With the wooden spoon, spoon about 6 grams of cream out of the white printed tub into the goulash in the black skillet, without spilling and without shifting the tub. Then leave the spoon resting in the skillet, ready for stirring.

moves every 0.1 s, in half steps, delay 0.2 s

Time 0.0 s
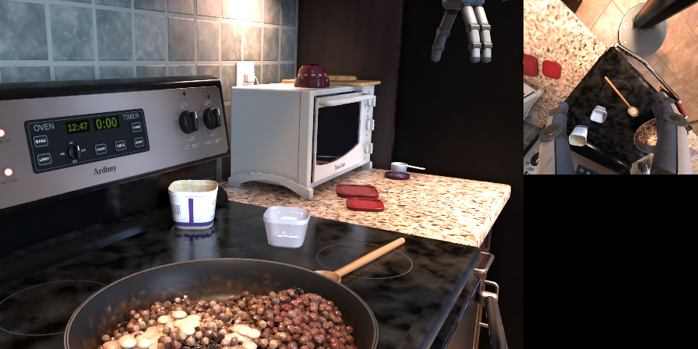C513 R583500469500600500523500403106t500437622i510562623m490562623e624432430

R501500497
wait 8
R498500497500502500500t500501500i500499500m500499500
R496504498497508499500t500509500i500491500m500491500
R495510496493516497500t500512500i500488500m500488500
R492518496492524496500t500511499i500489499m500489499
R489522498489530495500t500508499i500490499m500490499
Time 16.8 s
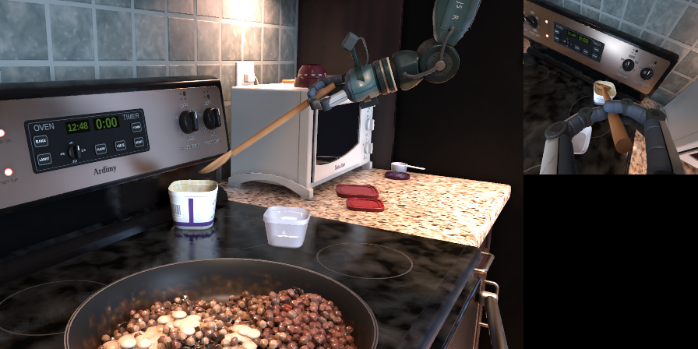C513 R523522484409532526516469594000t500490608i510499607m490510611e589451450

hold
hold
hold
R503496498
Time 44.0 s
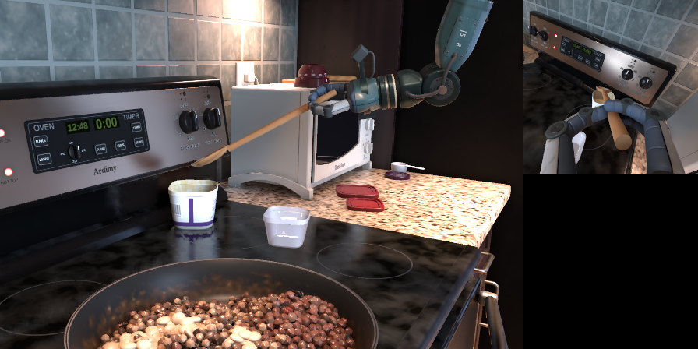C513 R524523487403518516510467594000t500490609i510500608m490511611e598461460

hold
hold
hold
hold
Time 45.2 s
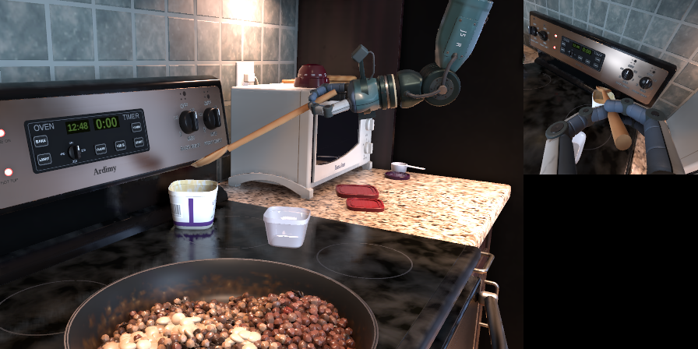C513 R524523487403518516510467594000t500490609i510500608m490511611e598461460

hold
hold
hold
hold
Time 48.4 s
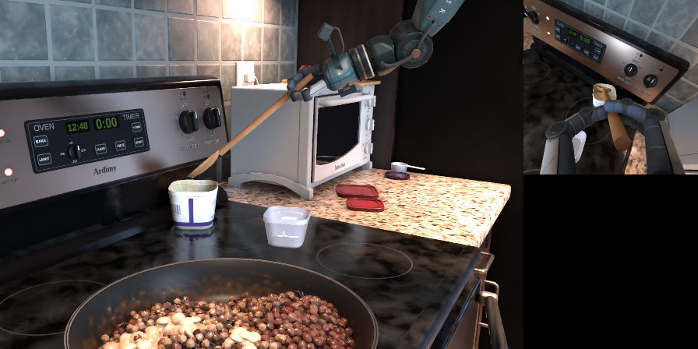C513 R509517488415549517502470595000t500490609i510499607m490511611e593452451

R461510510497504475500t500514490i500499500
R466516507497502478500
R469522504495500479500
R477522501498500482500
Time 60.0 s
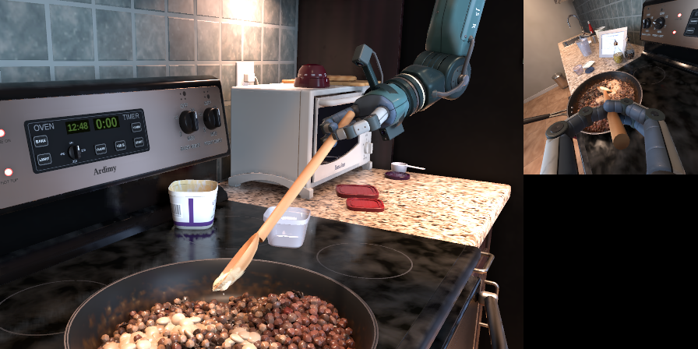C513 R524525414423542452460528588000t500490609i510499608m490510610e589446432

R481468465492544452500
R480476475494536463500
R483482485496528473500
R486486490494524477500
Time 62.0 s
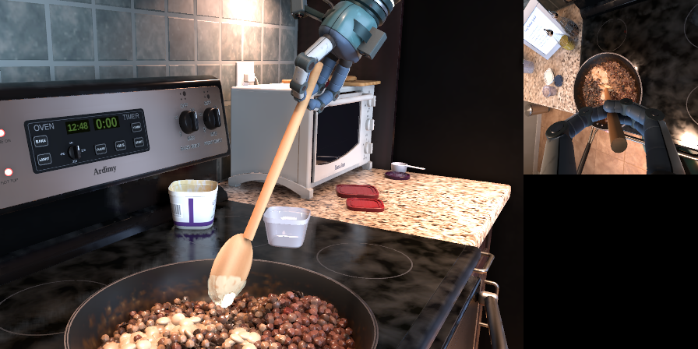C513 R514515404445583487538539584000t500490609i510499607m490510610e590433405

hold
R504498502
hold
hold
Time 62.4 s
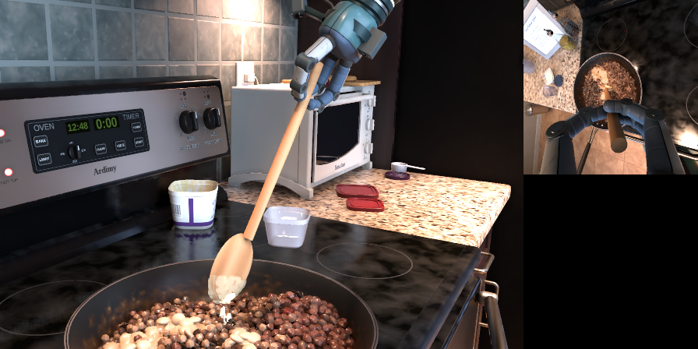C513 R514515404445583487538539584000t500490609i510499607m490510610e590433405

hold
R503498501
hold
hold
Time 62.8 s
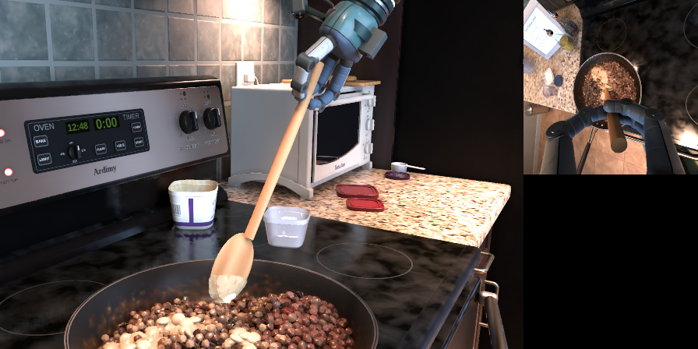C513 R514515404445583487538539584000t500490609i510499607m490510610e590433405

hold
Ri500499500m500479483
hold
hold
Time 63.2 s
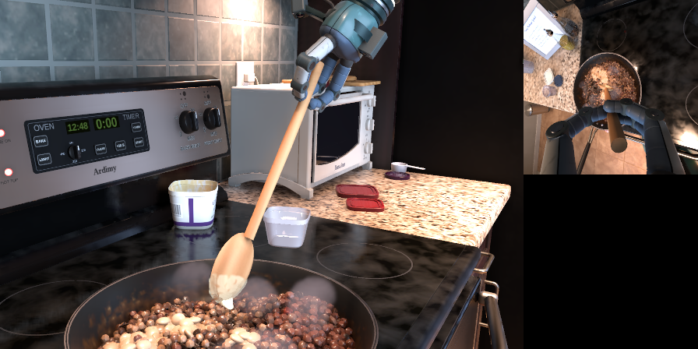C513 R514515404445583487538539584000t500490609i510499607m490510610e590433405

hold
hold
hold
hold
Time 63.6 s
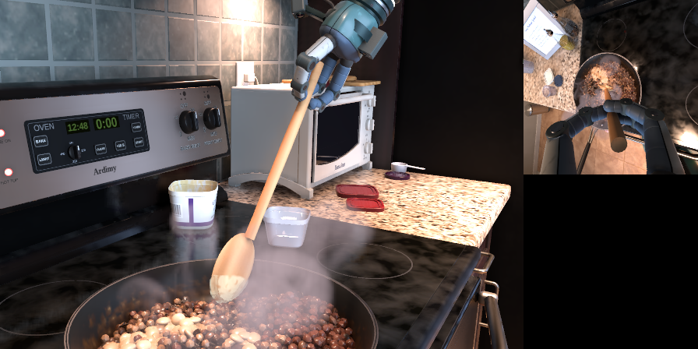C513 R514515404445583487538539584000t500490609i510499608m490510610e590433405

hold
hold
hold
hold
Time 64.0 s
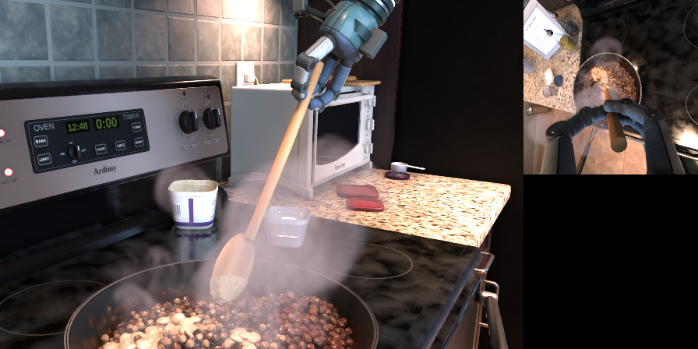C513 R514515404445583487538539584000t500490609i510499608m490510610e590433405

hold
hold
hold
hold
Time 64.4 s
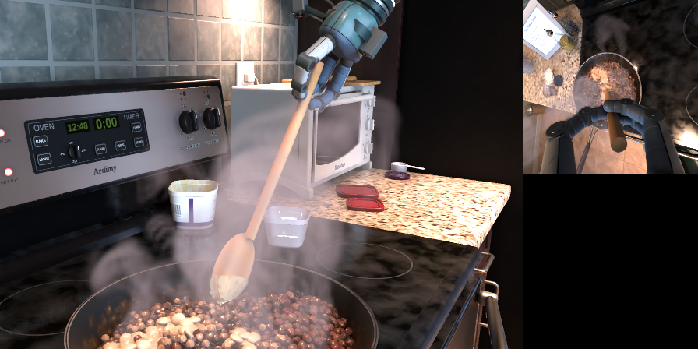C513 R514515404445583487538539584000t500490609i510499608m490510610e590433405

hold
hold
hold
hold
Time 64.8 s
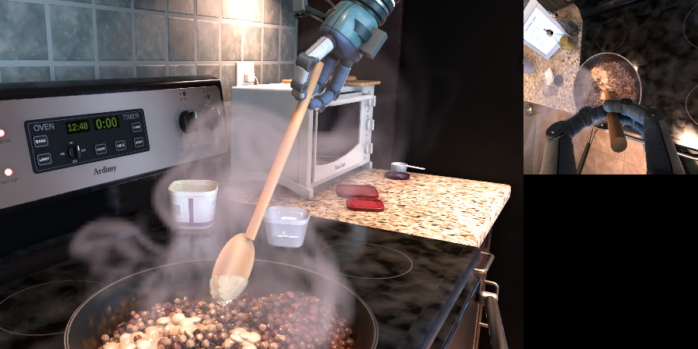C513 R514515404445583487538539584000t500490609i510499608m490510610e590433405

hold
hold
hold
hold
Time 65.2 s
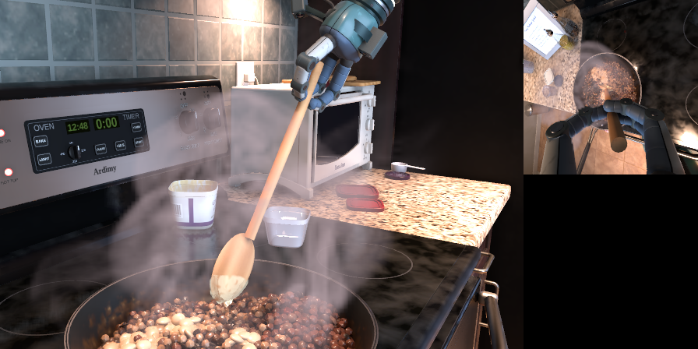C513 R514515404445583487538539584000t500490609i510499608m490510610e590433405

hold
hold
hold
hold
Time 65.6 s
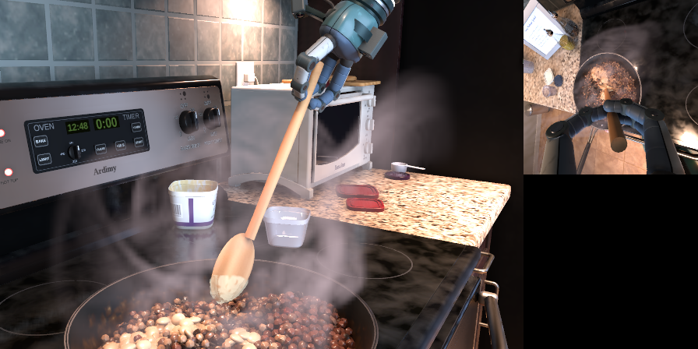C513 R514515404445583487538539584000t500490609i510499608m490510610e590433405

hold
hold
hold
hold
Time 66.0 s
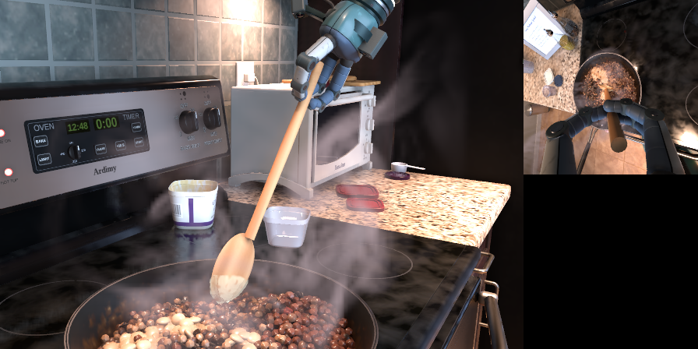C513 R514515404445583487538539584000t500490609i510499608m490510610e590433405

hold
hold
hold
hold
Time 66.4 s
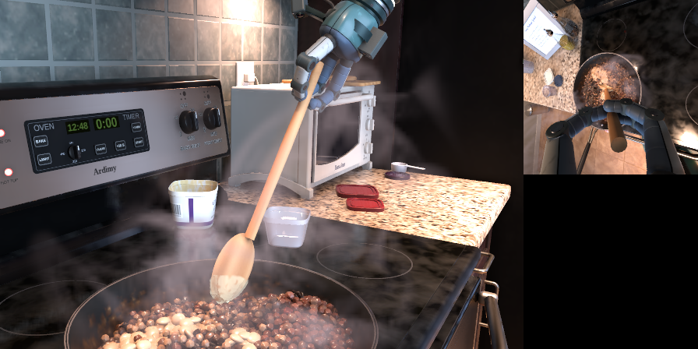C513 R514515404445583487538539584000t500490609i510499608m490510610e590433405

hold
hold
hold
R507502500499496506500
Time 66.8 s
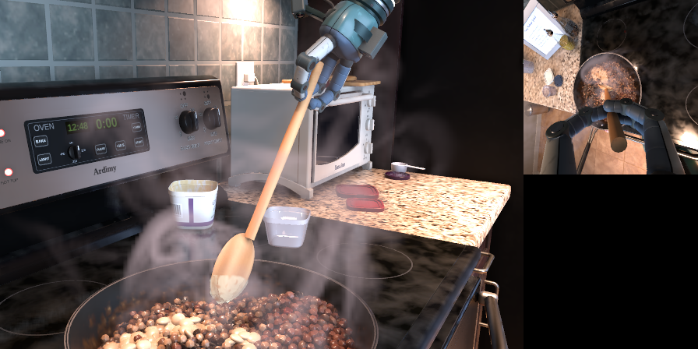C513 R514515404445583487538539584000t500490609i510499608m490510610e590433405

R514506500501490512500
R519508504503488515500
R521508505503488515500
R521508505503488515500
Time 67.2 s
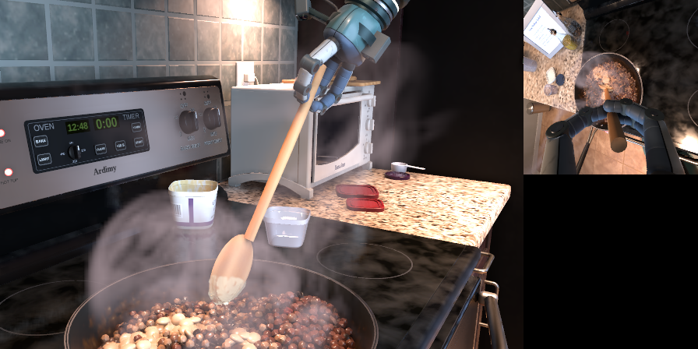C513 R515516404441579485532540586000t500490610i510499608m490510610e593433411

R520510501504486517500
R524516500504482519500
R527518501504478524500
R525520505505478528500
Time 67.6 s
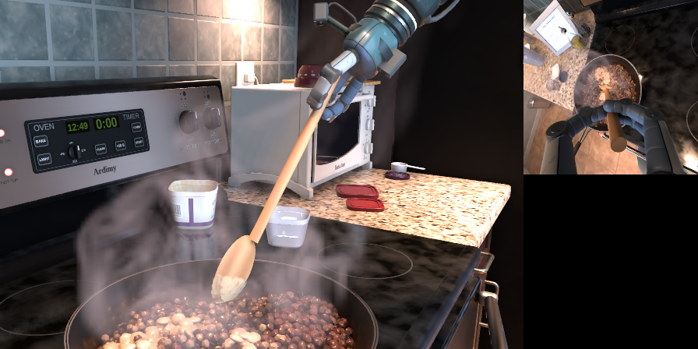C513 R519519405434573481519541589000t500490610i510499608m490510610e598437419

R530530511507470539500
R534542518511460548500
R530548523512456553500e449574557
R522550526511456555500e435592571
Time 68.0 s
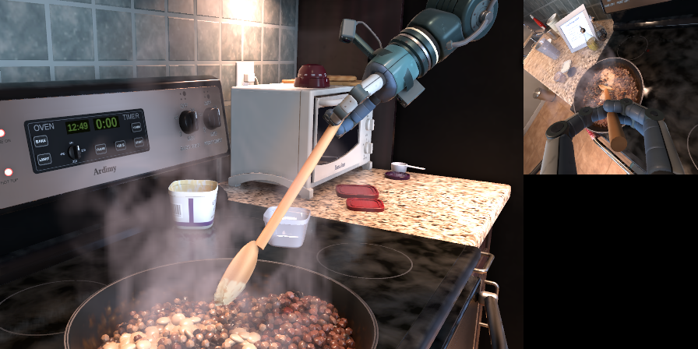C513 R525524407423555469490537592000t500490610i510499608m490510610e597445425

R514552527510456556500e438610583
R506552527510456554500
R506558520511462551500
R509564513513470547500
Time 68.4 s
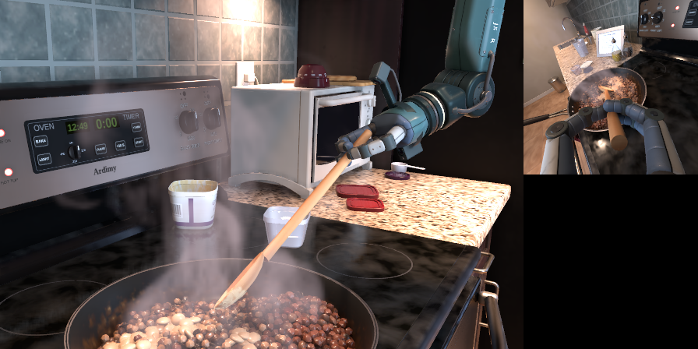C513 R529535412420526445448517584000t500490609i510499608m490510610e585468442

R508568504512478543500
R506568498512484538500
R504564499511488534500
R503558501511490531500
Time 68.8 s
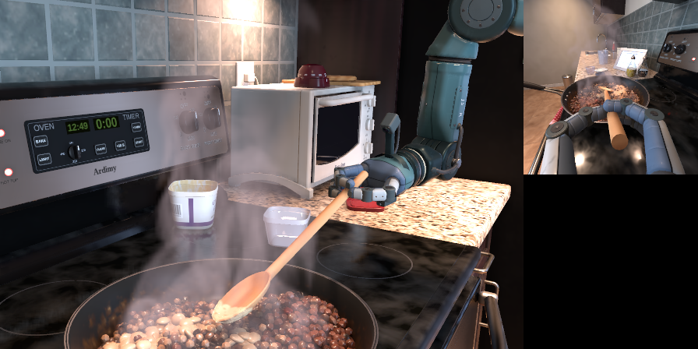C513 R531549415428504430430488571000t500490609i510499608m490510610e583494449

R500544500509492523500
R500530500506494515500
R502516499503496508500
hold
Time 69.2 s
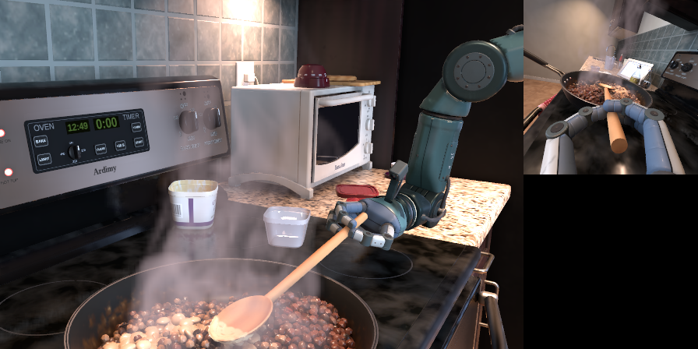C513 R531560415434494425430469564000t500490610i510499608m490510610e585510449

hold
hold
hold
R501500497
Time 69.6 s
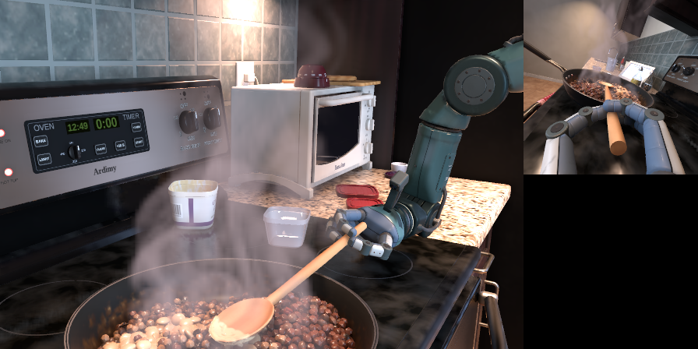C513 R532562415435493424430467563000t500490610i510499608m490510610e585511449

R499500496
hold
hold
hold
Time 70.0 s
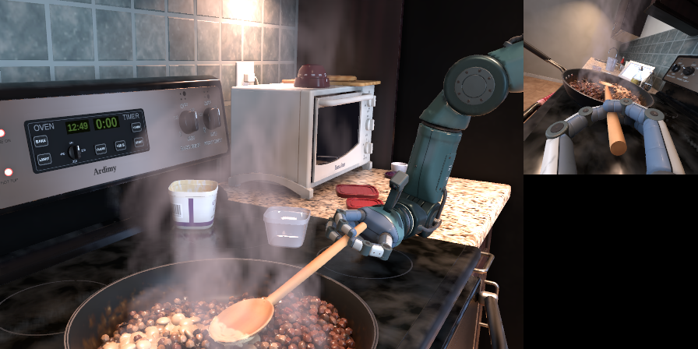C513 R531562415435493424430467563000t500490610i510499608m490510610e585511449

Rt500512492i500499499m500482487
Rt500505497i500500499m500492495
Rt500499500i500501500m500501500
Rt500498500i500502500m500502500
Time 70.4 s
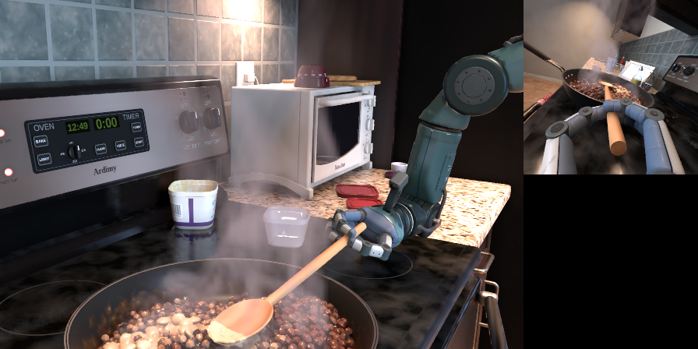C513 R531562415435493424430467563000t500490610i510498608m490510610e585511449

Rt500496500i500503500m500503500
Rt500495500i500505500m500504500
Rt500490500i500516501m500509499
Rt500485499i500520501m500516499
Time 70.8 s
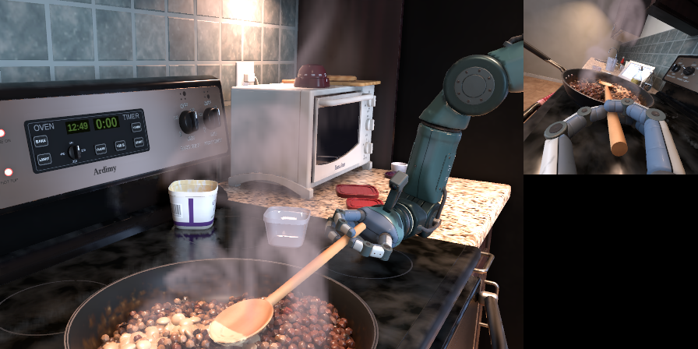C513 R531562415435494424430467563005t500487610i510501608m490513610e585511449

Ri500522501m500513499
Rm500507500
Rt500497499m500502499
hold
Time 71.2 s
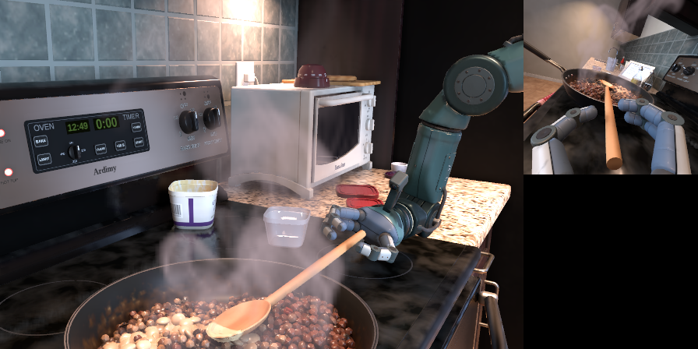C513 R531562415435494424430467563035t500474609i510521609m490526610e585511449

hold
hold
R500498500
R504482502504502495500
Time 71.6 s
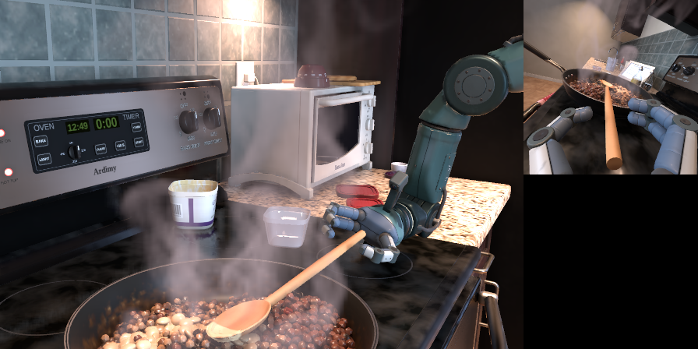C513 R531562415435494424430467563040t500472608i510527609m490527609e585511449

R508464509505502487500
R515448514507502478500
R518438516510502472500
R517436515510500469500
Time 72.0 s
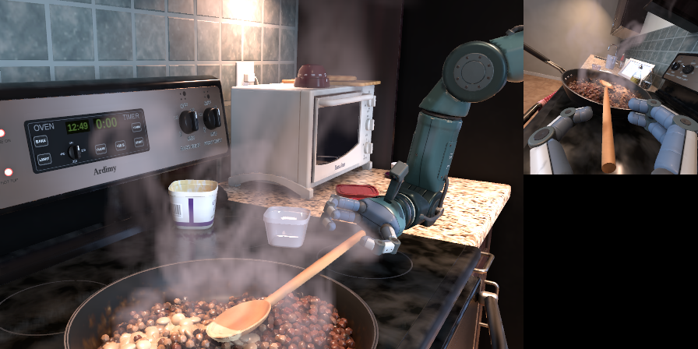C513 R532557417434500425428470563040t500472608i510527609m490527609e585498452

R515440514512500468500e505384507
R515444514513502467500e510386500
R511446512512502465500
R511446512511502466500
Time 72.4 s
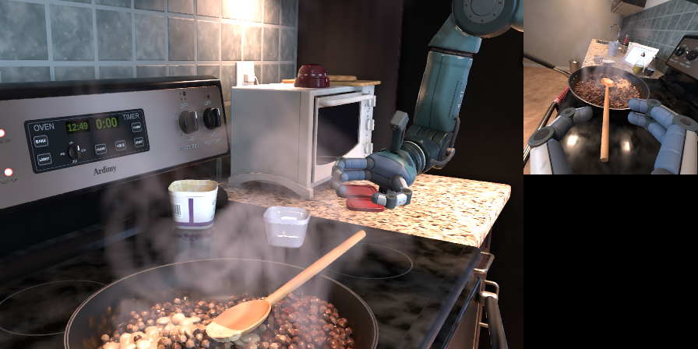C513 R536544421436523427423482562040t500472608i510527609m490527609e588473453

R512448511510502469500
R510458508509500474500
R506472505506500481500
R502484503503500491500
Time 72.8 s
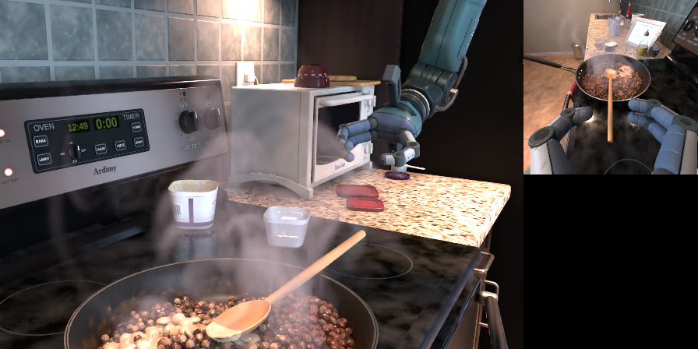C513 R539533424443545431422496562040t500472608i510527609m490527609e594455449

R500494500501500497500
hold
R501500497500500500500
hold
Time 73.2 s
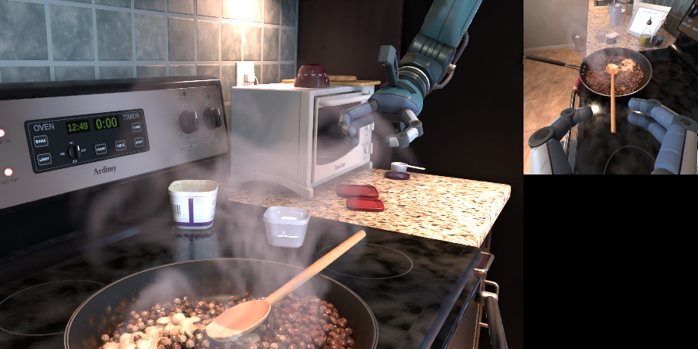C513 R539530425446550432422500563040t500472608i510527609m490527609e595453448

hold
hold
hold
hold
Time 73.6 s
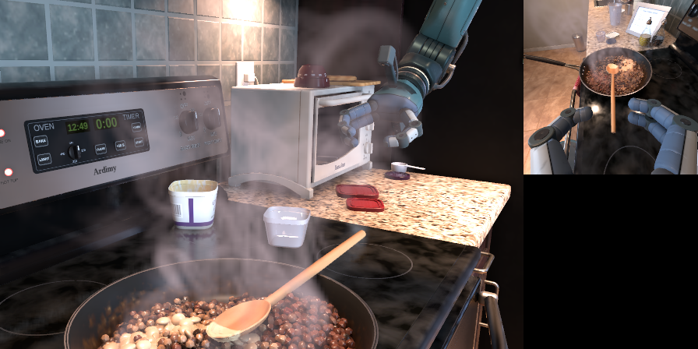C513 R539530425446550432422500563040t500472608i510527609m490527609e595453448

hold
hold
hold
hold
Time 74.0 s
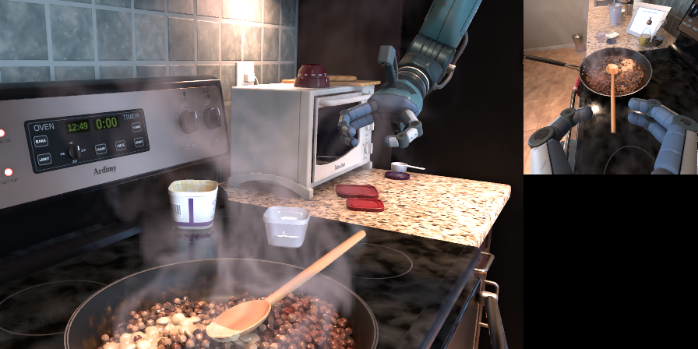C513 R539530425446550432422500563040t500472608i510527609m490527609e595453448

hold
hold
hold
hold
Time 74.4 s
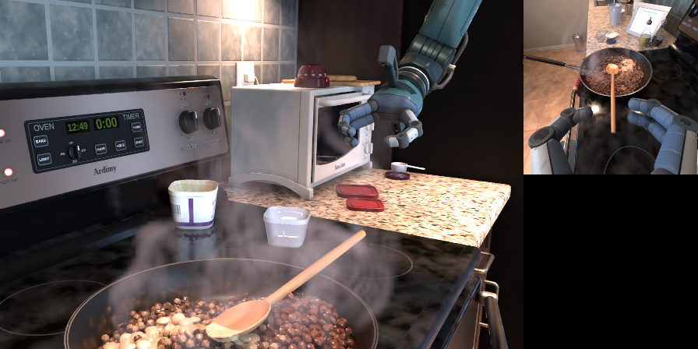C513 R539530425446550432422500563040t500472608i510527609m490527609e595453448

hold
hold
hold
hold
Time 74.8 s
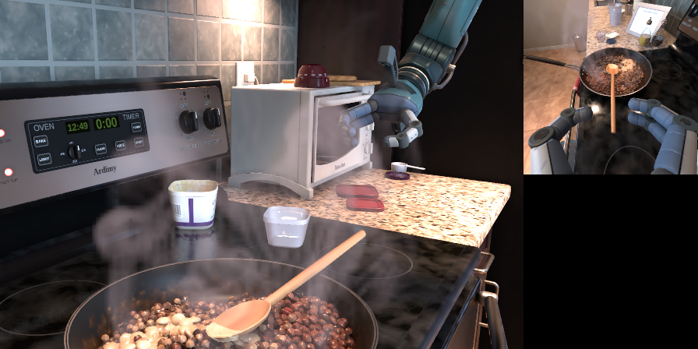C513 R539530425446550432422500563040t500472608i510527609m490527609e595453448

hold
hold
hold
hold
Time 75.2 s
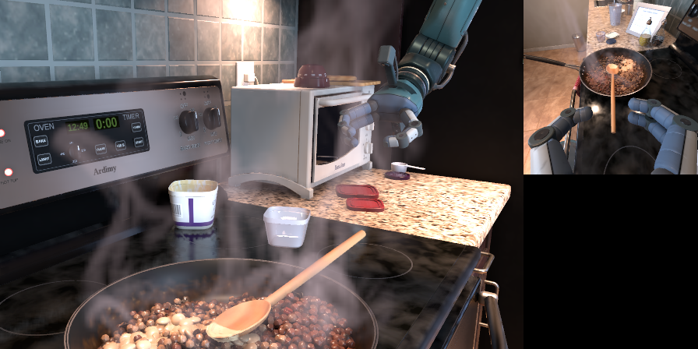C513 R539530425446550432422500563040t500472608i510527609m490527609e595453448

hold
hold
hold
hold
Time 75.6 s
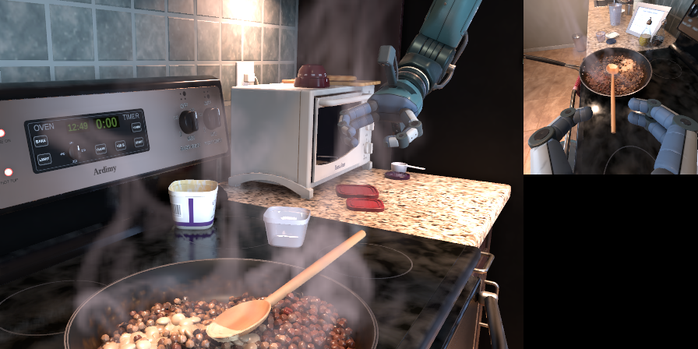C513 R539530425446550432422500563040t500472608i510527609m490527609e595453448

done
